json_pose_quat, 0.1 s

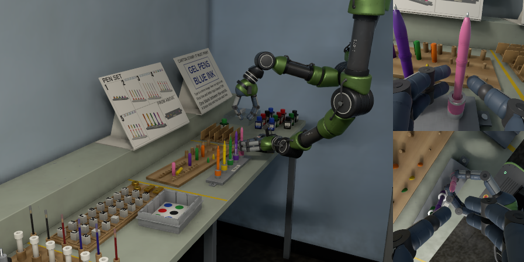R 521 23 1046, 0 1 -100, -79 -61 -1, 17, tips 0 -18 146, 12 16 147, -12 16 147. L 529 19 925, 98 -1 -17, -1 -100 0, 20, tips 0 19 146, 12 -18 147, -12 -19 147. Base. Camera -95 1711 1545, 42 -85 -30, -90 -44 0
{"right": {"position": [0.521, 0.023, 1.046], "rotation": [0.004, -0.898, 0.440, -0.001], "gripper": 0.017, "thumb": [0.000, -0.018, 0.146], "index": [0.012, 0.016, 0.147], "middle": [-0.012, 0.016, 0.147]}, "left": {"position": [0.529, 0.019, 0.925], "rotation": [0.004, 0.766, -0.001, 0.643], "gripper": 0.020, "thumb": [0.000, 0.019, 0.146], "index": [0.012, -0.018, 0.147], "middle": [-0.012, -0.019, 0.147]}, "base": [0.000, 0.000, 0.000]}

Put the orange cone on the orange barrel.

{"right": {"thumb": [0.000, -0.017, 0.146]}, "left": {"position": [0.517, 0.019, 0.926], "gripper": 0.021, "thumb": [0.000, 0.020, 0.146], "index": [0.012, -0.017, 0.147], "middle": [-0.012, -0.018, 0.146]}}
